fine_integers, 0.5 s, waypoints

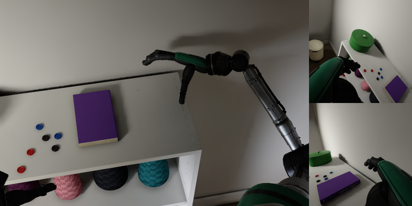R 479 -430 120, 35 70 -63, 93 -17 33, 96, tips 15 -28 113, 21 122 114, 4 122 115, -13 123 112, -29 119 90. L 480 69 287, 13 -81 -57, -89 -35 29, 96, tips 15 12 123, 21 -106 124, 4 -106 125, -13 -107 122, -28 -104 102. Camera 33 301 1104, 34 -52 -78, -83 -56 1
47869,-43027,11997,-18708,-18074,-11777,9600,1542,-2781,11350,2095,12153,11402,385,12175,11520,-1255,12265,11155,-2899,11863,9042,47989,6892,28730,19796,-11485,7577,9600,1504,1195,12310,2112,-10563,12425,399,-10616,12531,-1257,-10692,12153,-2814,-10437,10223

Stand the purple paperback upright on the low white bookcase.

54672,-38034,9635,-16205,-25315,-9389,9600,1522,-2794,11349,2093,12081,11400,383,12124,11564,-1264,12298,11096,-2903,11866,9039,47988,6897,28728,19785,-11493,7574,9600,1504,1195,12310,2112,-10563,12425,399,-10616,12531,-1257,-10692,12153,-2814,-10437,10222
